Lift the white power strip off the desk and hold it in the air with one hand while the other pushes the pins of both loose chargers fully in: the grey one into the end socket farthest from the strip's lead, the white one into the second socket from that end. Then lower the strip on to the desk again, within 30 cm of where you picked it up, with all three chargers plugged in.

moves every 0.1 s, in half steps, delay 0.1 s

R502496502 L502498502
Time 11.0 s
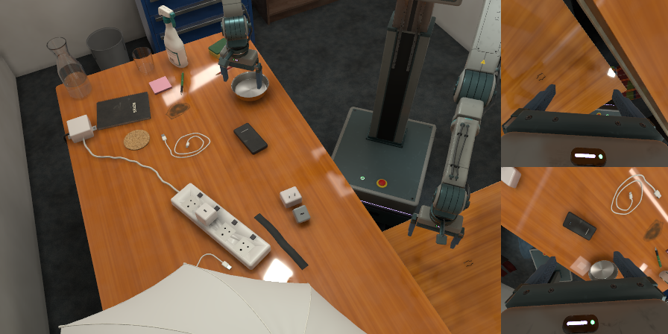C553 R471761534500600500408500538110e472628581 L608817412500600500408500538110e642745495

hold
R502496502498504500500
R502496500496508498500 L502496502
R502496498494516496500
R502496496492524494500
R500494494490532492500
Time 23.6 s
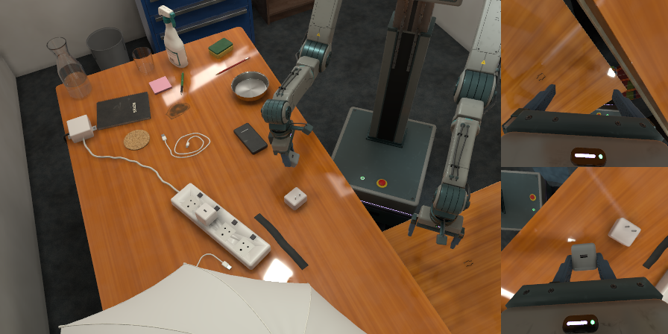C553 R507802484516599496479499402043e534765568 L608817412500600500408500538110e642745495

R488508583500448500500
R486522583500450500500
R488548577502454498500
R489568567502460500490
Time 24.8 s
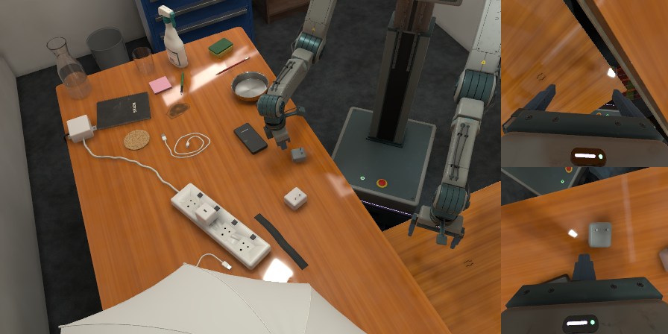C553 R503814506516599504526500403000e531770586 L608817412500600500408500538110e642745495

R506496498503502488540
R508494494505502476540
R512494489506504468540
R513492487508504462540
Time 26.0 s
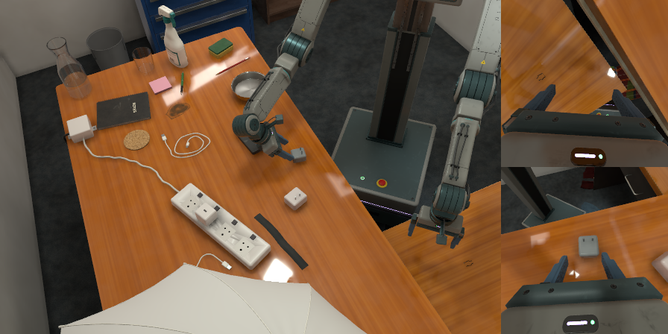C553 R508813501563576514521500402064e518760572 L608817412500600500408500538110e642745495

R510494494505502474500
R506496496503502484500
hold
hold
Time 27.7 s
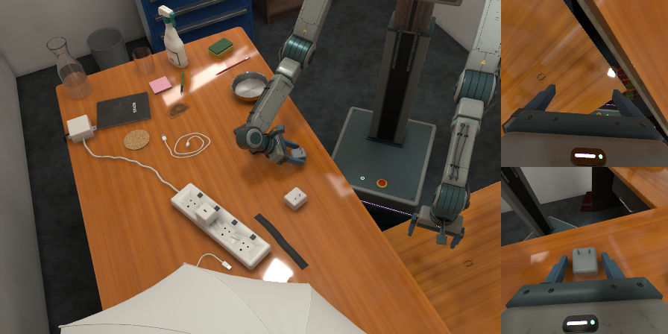C553 R517820501576563514519500402064e520759568 L608817412500600500408500538110e642745495

R502498502500500500460
R502498502500500500460
R502498502500500500460
hold
R502496502500500500460
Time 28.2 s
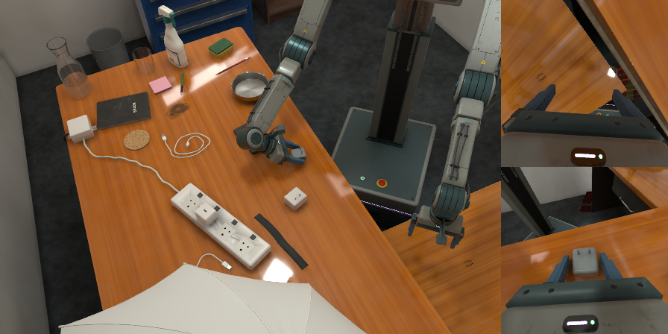C553 R517820501576563515519500402047e520760568 L608817412500600500408500538110e642745495

R502496502500500500490
R502496502500500500490
R502498502500500500490
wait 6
R500482502500502502500
R500468500502504506500
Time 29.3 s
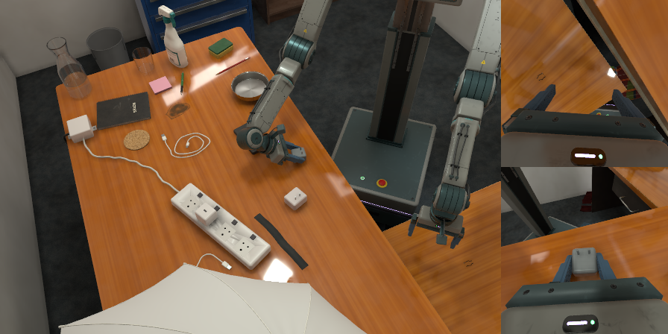C553 R518820501576563514518500402043e520760569 L608817412500600500408500538110e642745495

R498464500505510516500
R496468498509516528500
R494478498514520535500
R492482496516522539500
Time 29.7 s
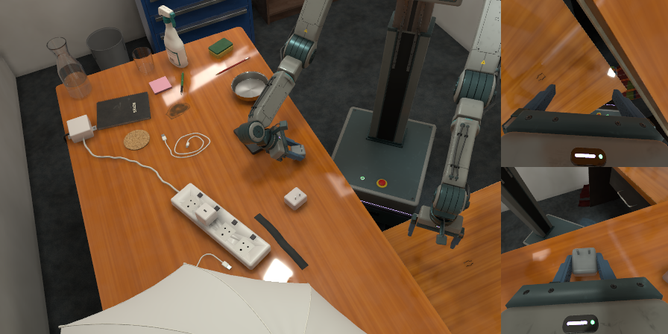C553 R517816501571569513513505401043e521762572 L608817412500600500408500538110e642745495

R490486496516524541500
R490488496516524541500
R490490498516524541500
R490494500516524541500
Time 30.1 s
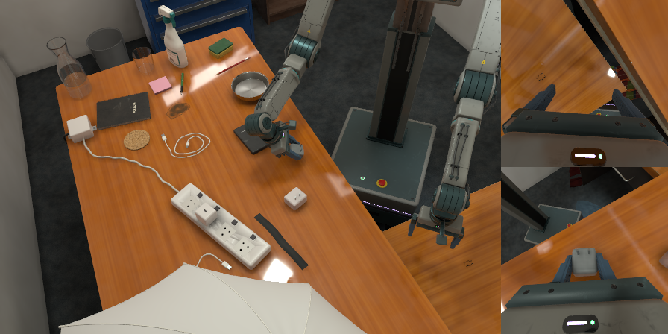C553 R515814500554584511496516401043e526765575 L608817412500600500408500538110e642745495

R490496500516524543500
R488498499516524543500
R490498498518524543500
R488498501518524543500
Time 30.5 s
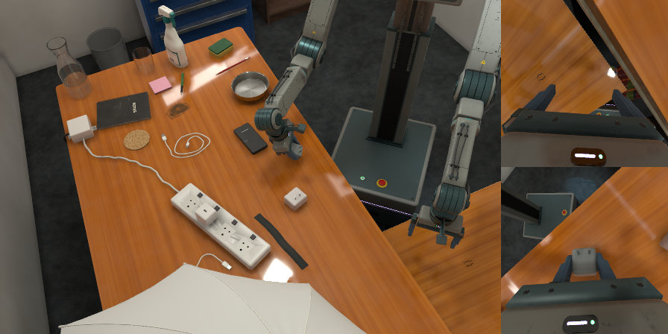C553 R513814500535593514479522405043e532767575 L608817412500600500408500538110e642745495

R490496500516526541500
R488496503516526543500
R488494503516524543500
R488494503518524543500
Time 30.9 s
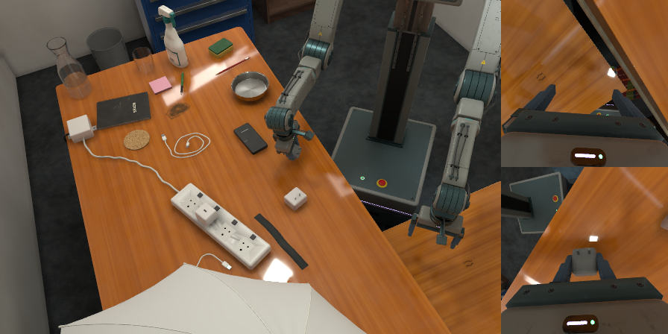C553 R511814500518597518463524410043e536768574 L608817412500600500408500538110e642745495

R488494501518524543500
R488494501516524543500
R488494503516524543500
R490492502516524543500
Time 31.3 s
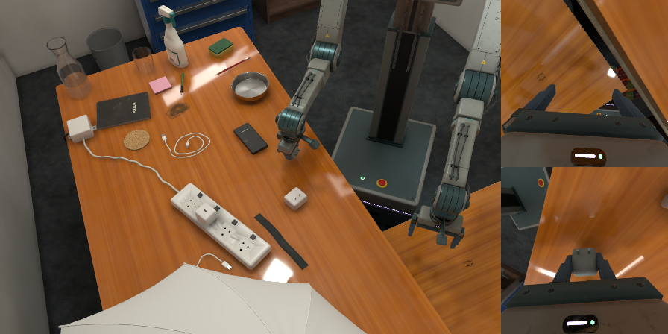C553 R509813500499597526447521418043e543767570 L608817412500600500408500538110e642745495

R490492504516524543500
R490492502516524541500
R490498504516524543500
R490502502516524541500
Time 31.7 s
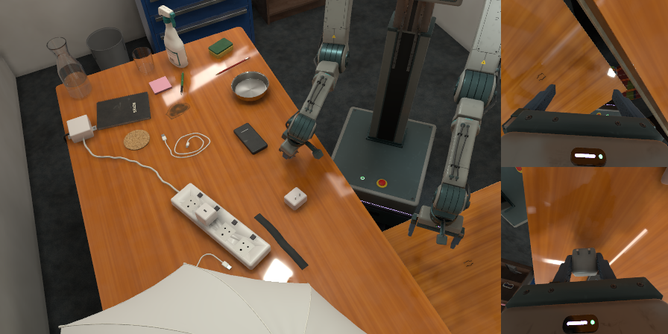C553 R507813500480591537431514429043e551766565 L608817412500600500408500538110e642745495

R490508504516524541500
R492512502516522539500
R494514504514518531500
R496514502509512524500
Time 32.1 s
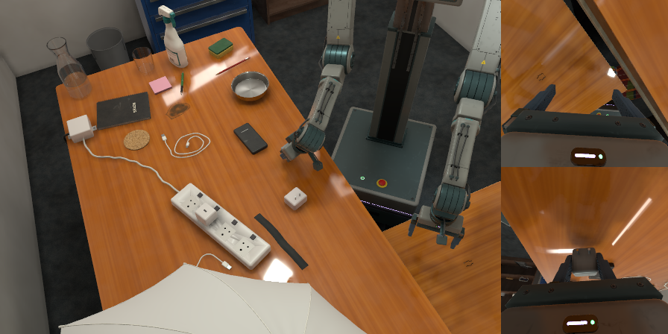C553 R506815501467581548421504439043e554764560 L608817412500600500408500538110e642745495

R498518502505508514500
R498520504
R500516504
hold
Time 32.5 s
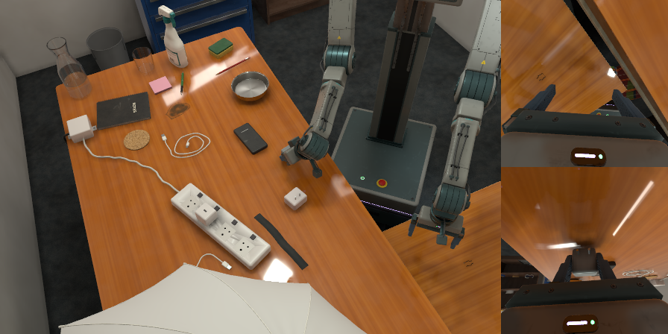C553 R506817501463578551419500441043e554763559 L608817412500600500408500538110e642745495

hold
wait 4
R498498500
hold
hold
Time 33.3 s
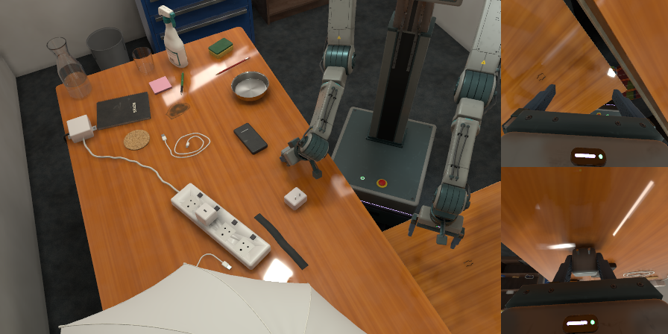C553 R506818501463578551419500441043e554763559 L608817412500600500408500538110e642745495

R500498500
hold
hold
R502498502500500502520
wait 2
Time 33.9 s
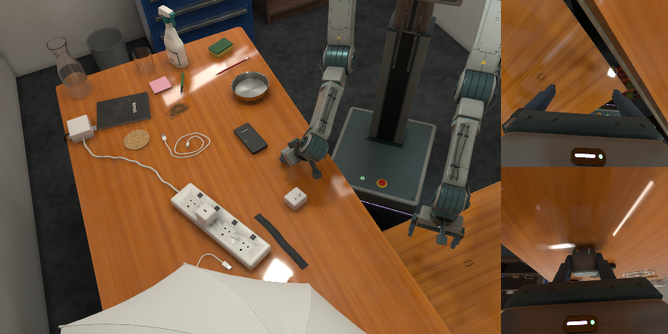C553 R505819501463578551419500441043e553763558 L608817412500600500408500538110e642745495

R500496502
R500494500
R506480494
R509464486498500498516
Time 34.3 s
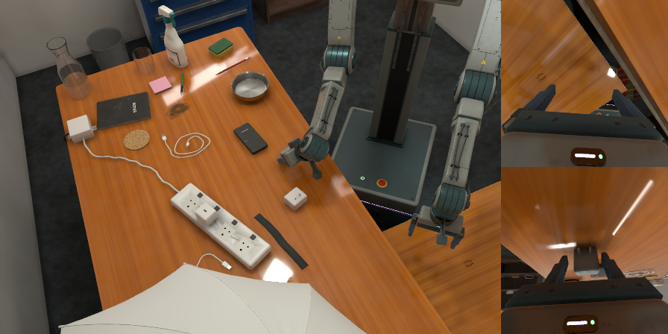C553 R506818500463577551419500441063e554763558 L608817412500600500408500538110e642745495

R515450475492500494500
R514444465485500487500
R510456461475498479500
R504472462469498473500
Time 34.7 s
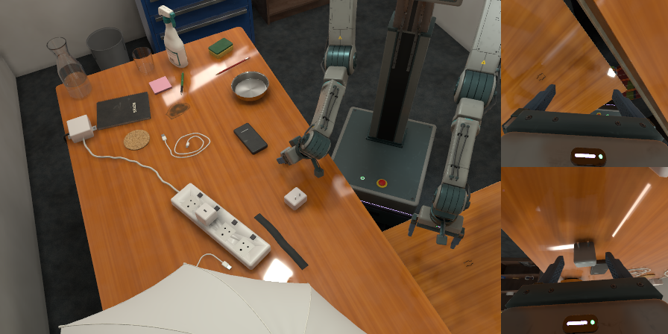C553 R507813497465580549419500441079e555762557 L608817412500600500408500538110e642745495

R498486464463498470500
R496492464460498468500
R496494462458498468500
R496492462458498468500
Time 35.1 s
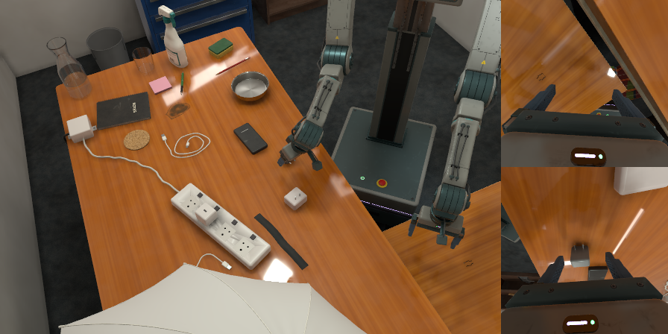C553 R507809490479593530420502440079e549763559 L608817412500600500408500538110e642745495

R496490462458498468500
R496490462458498466500
R496488462458498466500
R496488462458498466500
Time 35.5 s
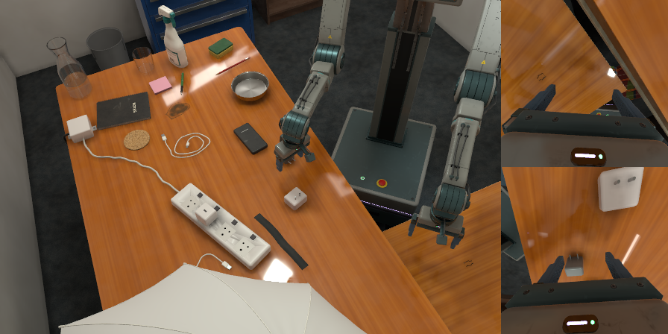C553 R507809485493599512421502439079e544764562 L608817412500600500408500538110e642745495

R496488462458498468500
R498486462458498468500
R498486462458498468500
R496484462458498466500
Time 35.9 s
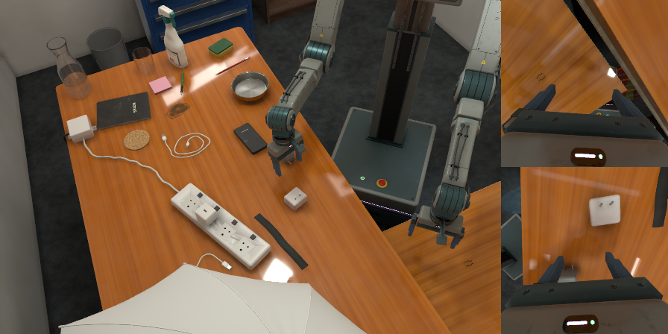C553 R506807479511599490422502438079e536765567 L608817412500600500408500538110e642745495

R496484462458498466500
R496482464458498466500
R496482464458498468500
R496480464458498468500
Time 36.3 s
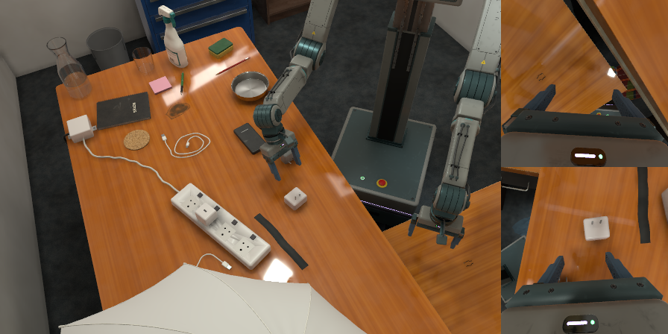C553 R506805472528591469423502436079e528764571 L608817412500600500408500538110e642745495

R496480464458498468500
R494480464458498468500
R494480466460498468500
R494486468463498470500
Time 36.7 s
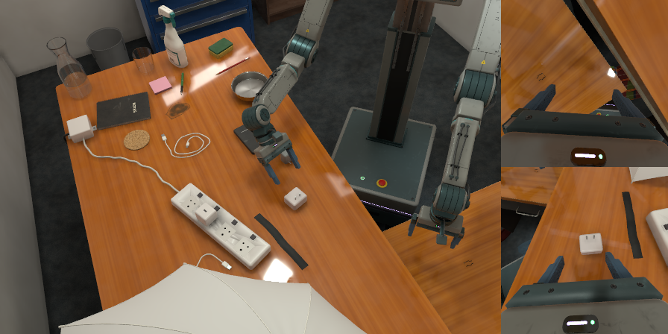C553 R505803467543576451424501435079e523763574 L608817412500600500408500538110e642745495

R495504478473498477500
R497522488481500487500
R500526496
hold
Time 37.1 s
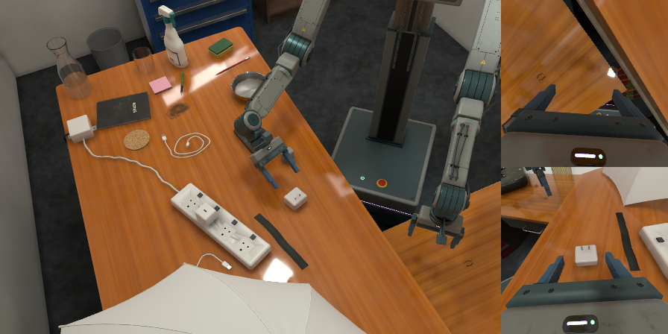C553 R504803462553560441425501434079e519762574 L608817412500600500408500538110e642745495

hold
hold
hold
R508512496
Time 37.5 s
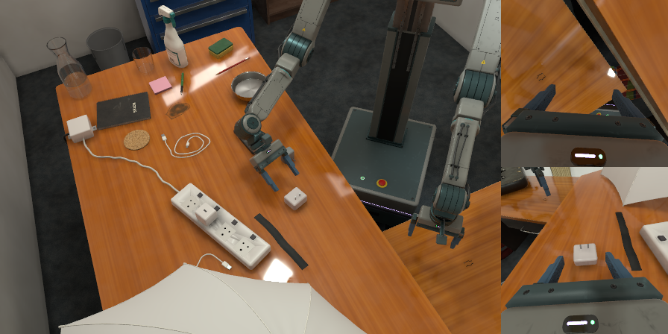C553 R504805462553559439425500434079e519762574 L608817412500600500408500538110e642745495

R513528487
R523550479
R529560471
R531558469
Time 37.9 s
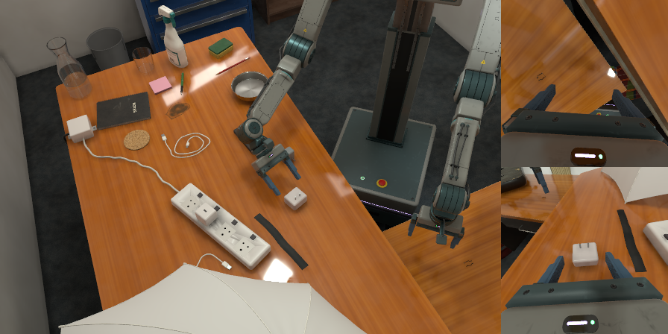C553 R506810460553559439425500434079e521761572 L608817412500600500408500538110e642745495

R529548473
R527534475
R523524481
R515512487
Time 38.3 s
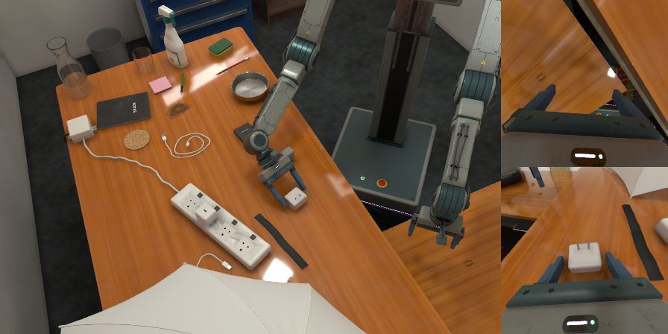C553 R511819455553559439425500434079e524759564 L608817412500600500408500538110e642745495

R510504494
hold
R502498500500500500460
R500498502500500500460
R500498502500500500460
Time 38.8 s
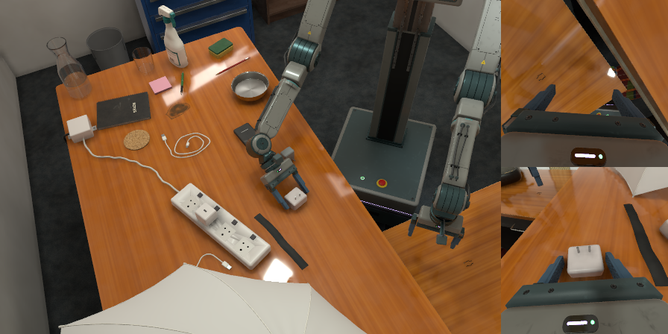C553 R512820454553559439425500434079e524758563 L608817412500600500408500538110e642745495

hold
hold
R502496502500500500460
R502496502500500500490
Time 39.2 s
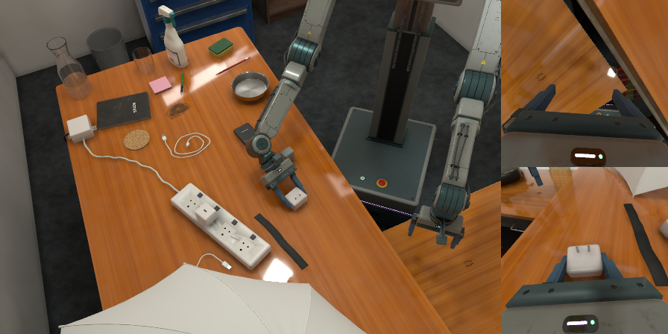C553 R512820454553559439425500434059e524758563 L608817412500600500408500538110e642745495

R502496502500500500490
R502496502500500500490
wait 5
R500478502500500502500
R498460506504500504500
R491452514513502511500
R485454523523502517500
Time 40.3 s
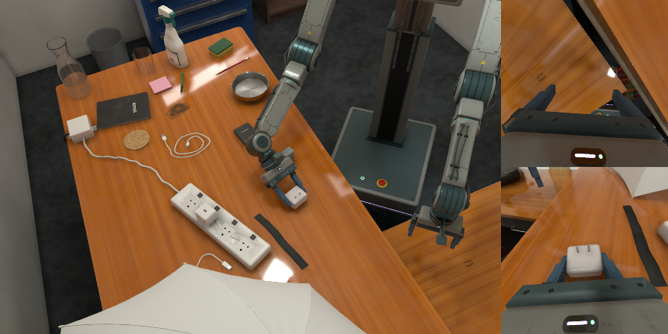C553 R511817454553560440425500434059e524759564 L608817412500600500408500538110e642745495

R479460531533504524500
R476466535537504528500
R474474537541504530500
R472480537542504532500
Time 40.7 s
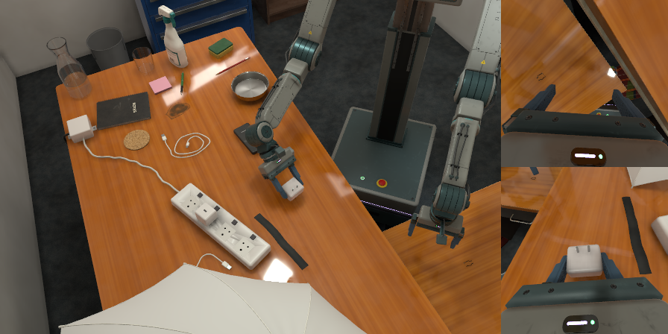C553 R508811459543575450423502436059e525761566 L608817412500600500408500538110e642745495

R470486537542504532500
R470492539542504532500
R470496539542504532500
R472498541542504532500
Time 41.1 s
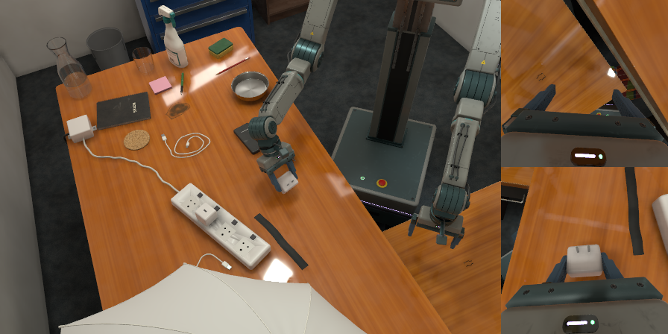C553 R503810464529590468422503438059e527760564 L608817412500600500408500538110e642745495

R472496541542504532500
R472494541542504532500
R472494541542504532500
R472494541544504532500
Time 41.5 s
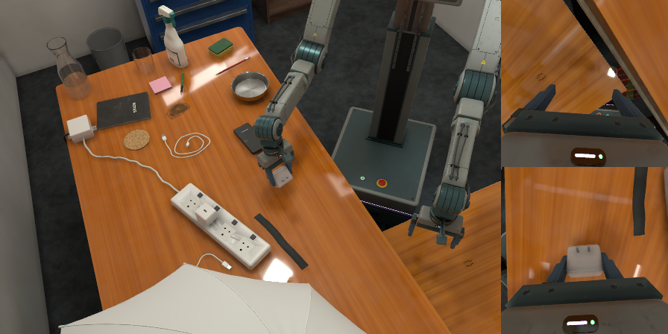C553 R499810470512599489420503440059e530759560 L608817412500600500408500538110e642745495

R472492541544504532500
R472492539542502532500
R472492541542502532500
R472492541542502532500
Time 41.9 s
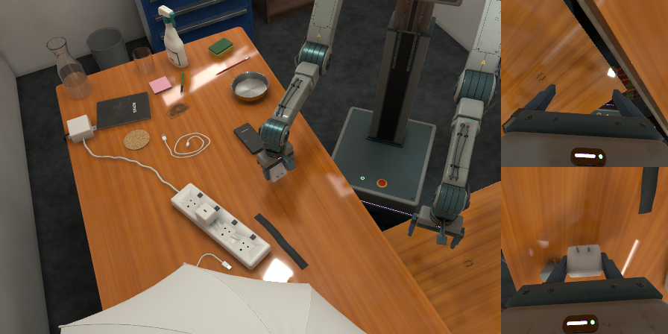C553 R494809477495599511418503442059e533757555 L608817412500600500408500538110e642745495

R472498541542504532500
R472508541542504532500
R474520539539504530500
R476528535537504528500
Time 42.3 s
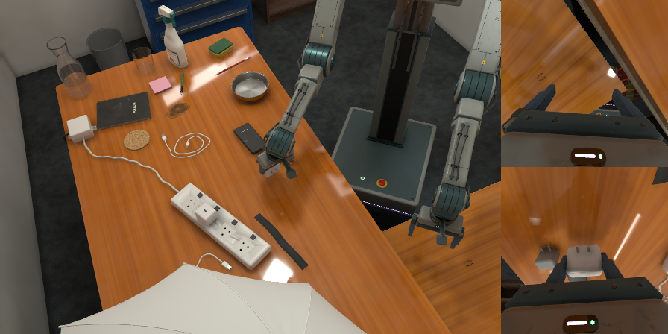C553 R490810483480592533417501445059e535754549 L608817412500600500408500538110e642745495

R479530529531502525500
R485528523523502519500
R493526516
R498524510506500506500
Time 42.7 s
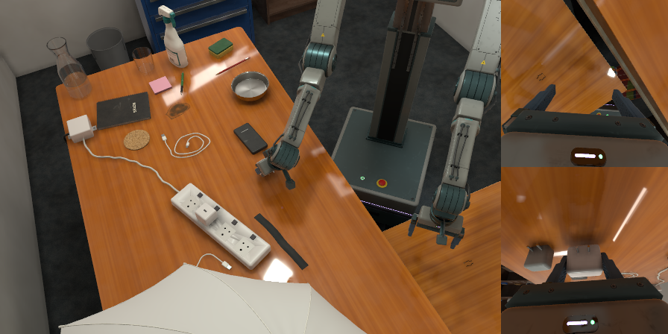C553 R486815487469582549416500446059e535749543 L608817412500600500408500538110e642745495

R500516506
hold
hold
hold
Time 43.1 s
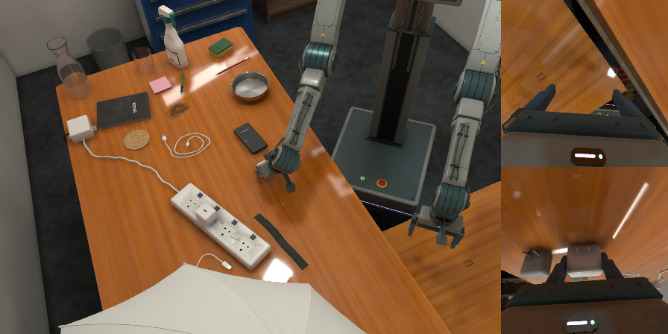C553 R486818488468581549416500446059e535748542 L608817412500600500408500538110e642745495

hold
R500496502500500500520 L486490507504496504500
R502494500 L471482513508492508500
R508480492 L445468523515484515500
R511462483498502500513 L427458531521478521500
R507438474490508500500 L412450536525472525500
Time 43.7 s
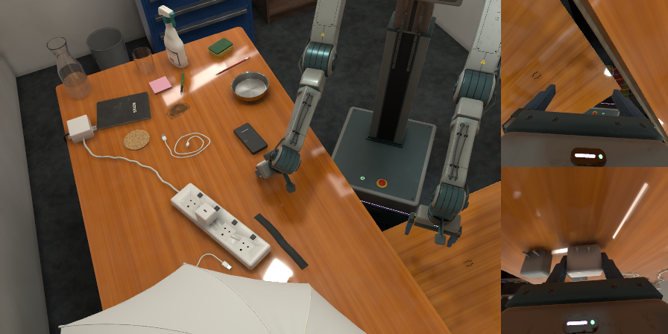C553 R486817487468581549416500446059e535747542 L604815414497600504406496535110e641744495

R494420468480518501500 L402446539529470529500
R480412467470526501500 L398444539529470529500
R471410469466532504500 L394440539529470529500
R465410470462534504500 L394440539529470529500
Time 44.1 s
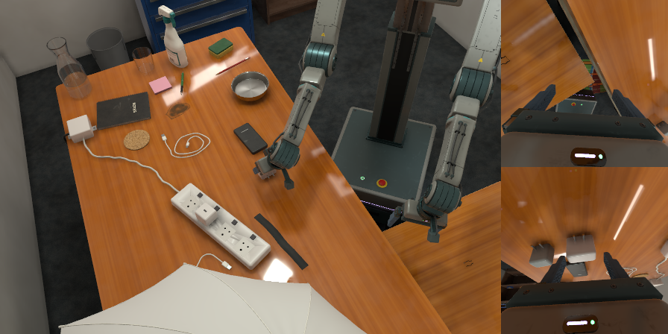C553 R486806482472586543411494454072e534747542 L588807420479596517404477516110e636739492

R463410472462534504500 L396440539529470531500
R461410472460534502500 L396440539529470531500
R463410470460534502500 L398440539531470531500
R461410470460536504500 L398440537531468531500
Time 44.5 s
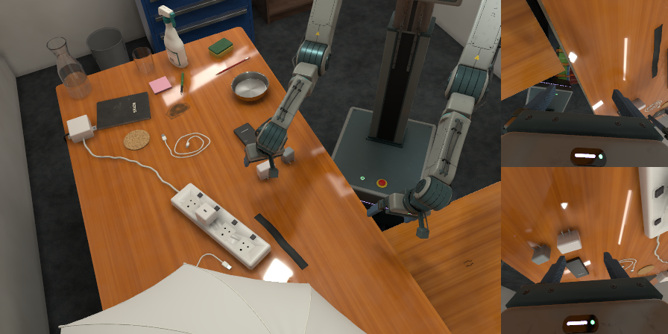C553 R481794477476592532405486471072e530747543 L573799425464589526407463498110e633737491

R460410468462536504500 L398438535531468529500
R458414468462536504500 L396438535529468531500
R460420464462534502500 L396436535529470531500
R458428464460534502500 L398438535529470531500
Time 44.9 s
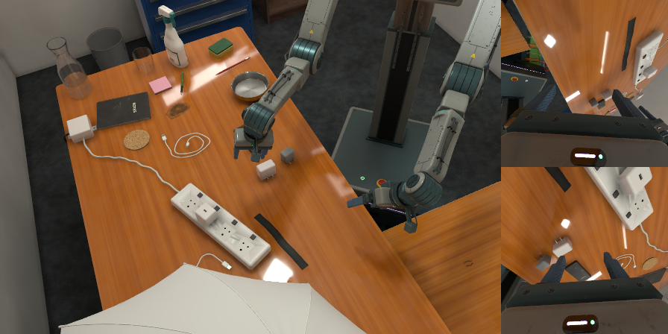C553 R474781472479596516402480493072e524745544 L557790430446577532416451476110e629735492

R456436460460534502500 L398438535529470531500
R454444456460534504500 L398438535529470529500
R454454454460536504500 L399436533529468529500
R454460452460536504500 L399436533529468531500
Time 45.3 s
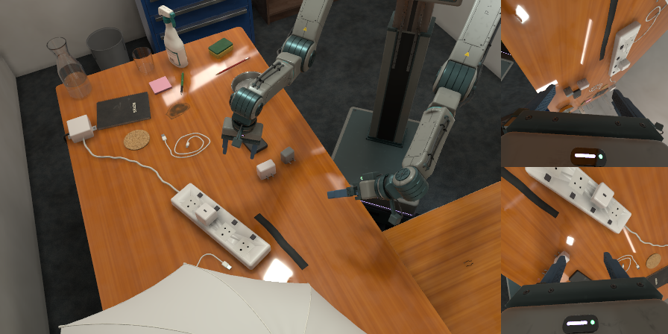C553 R467771466479598500403479515072e518742544 L541781435429562533430445455110e625735495

R450464450460536504500 L401436531529468531500
R449466448460534504500 L403438531529470529500
R450468450460534504500 L409440526527472527500
R450468450460534504500 L425448524523476523500
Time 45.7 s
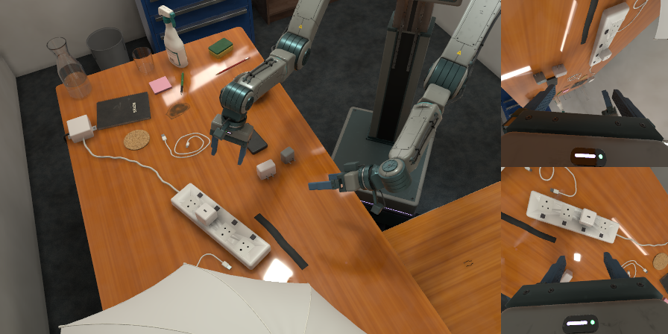C553 R459765458475596484409483538072e513739544 L525772440416545529448444436110e620737500

R450466450460534504500 L445462519517482519500
R454466450460534504500 L467474514511488514500
R456468454462532504500
R462472462468526504500
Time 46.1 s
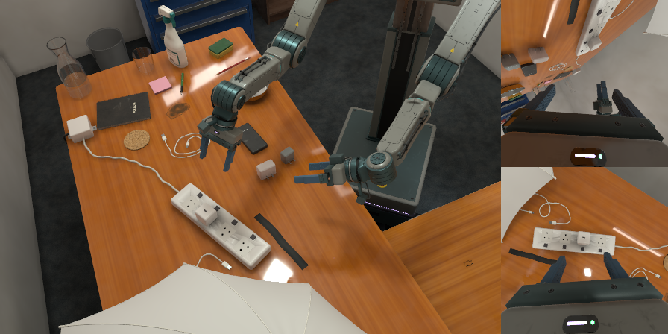C553 R451761450469590469418491557072e510736544 L514766443409533523461447425110e616738504

R471476471476520501500
R483484485484512501500 L502496502500500500500
hold
R500494500
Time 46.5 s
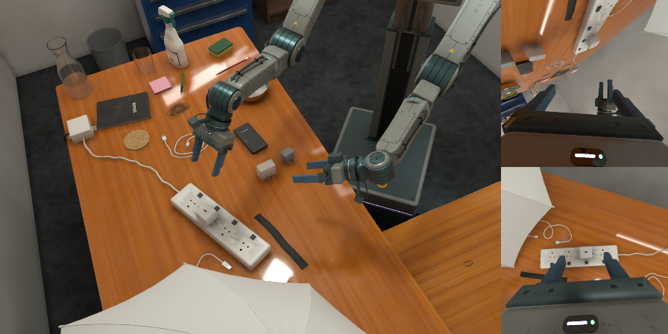C553 R445758445464585461426499567072e509734543 L513765443408532522463447424110e616738505

L504496502
hold
hold
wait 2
R504496502 L506494504
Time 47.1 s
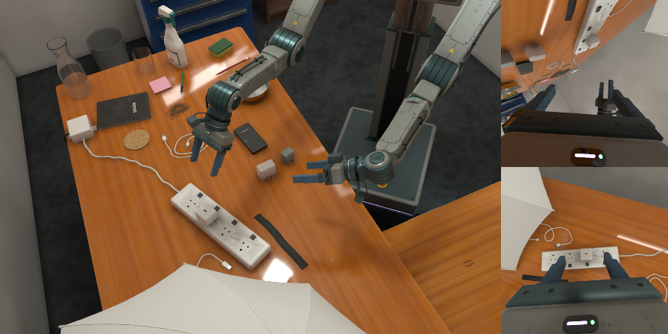C553 R445757444463584460427500568072e509734543 L513765443408532522463447424110e616738505

hold
L506494504
hold
R504496500
hold
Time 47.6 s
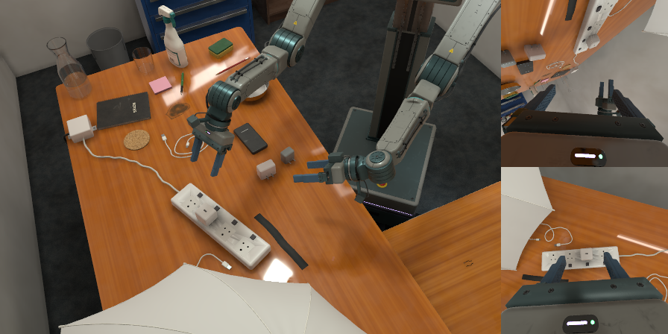C553 R445757444463584460427500568072e509734543 L514765443408532522463447424110e616739505

hold
hold
R504500502 L504500504
R504510502e502510496 L504510504e500508492
R504526504e502526496 L504526502e500524492
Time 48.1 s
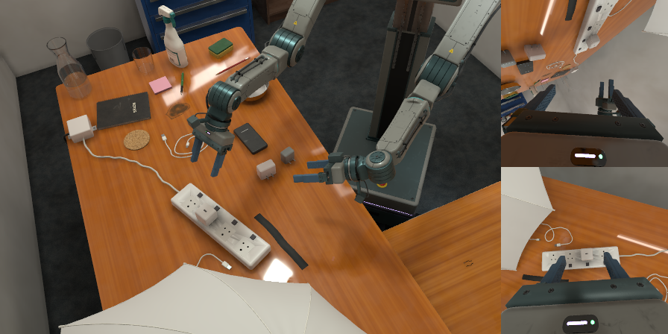C553 R445758444463584460426500568072e509734543 L514765443408532522463447424110e616739505

R502544502e500542496 L504544502e500538492
R502558502e502550496 L502558500e500544490
R500562500e502552496 L502562502e500546490
R502560502e502552496 L502560502e500546490
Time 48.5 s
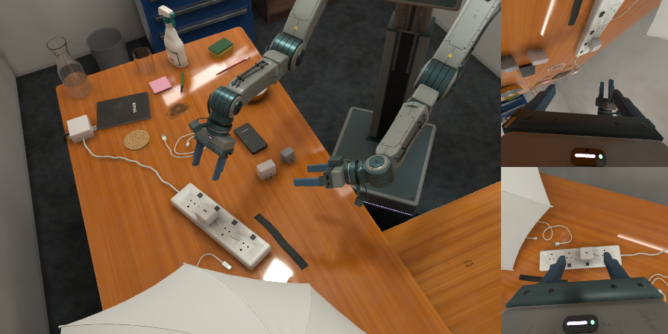C553 R445764444463584460426500568072e509740543 L514771443408532522463447424110e616744505

R502552502e502550496 L504552502e500548492
R504550504e502552494 L504550502e500548492
R504550502e502552494 L504550502e500550492
R504552502e502552494 L504554502e500550492
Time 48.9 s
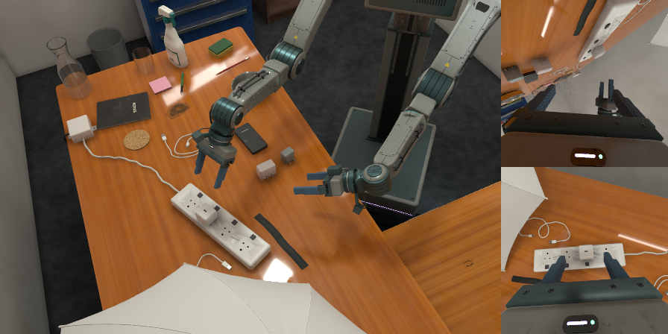C553 R445774444463584460427500568072e509751543 L514781443408532522463447424110e616755505

R502554502e502552494 L502554502e500550492
R502554502e500552494 L502556502e500550492
R502554502e500552494 L502554504e500550494
R502552502e500552494 L504552504e500550494
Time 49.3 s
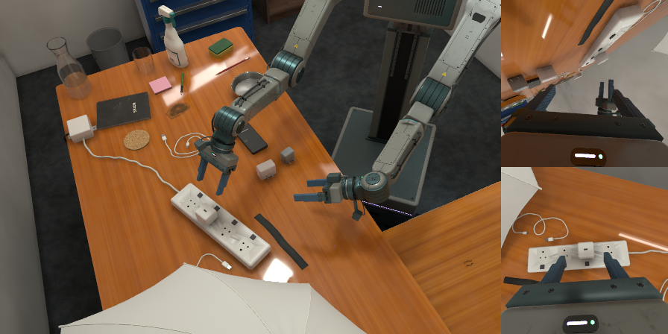C553 R445782444463584460427500568072e509757543 L514789443408532522463447424110e616761505

R502550502e500550494 L504550504e500550494
R502546502e500550494 L504546502e500550494
R502538502e500548492 L502538502e498550494
R502524502e500532492 L502524502e498536494
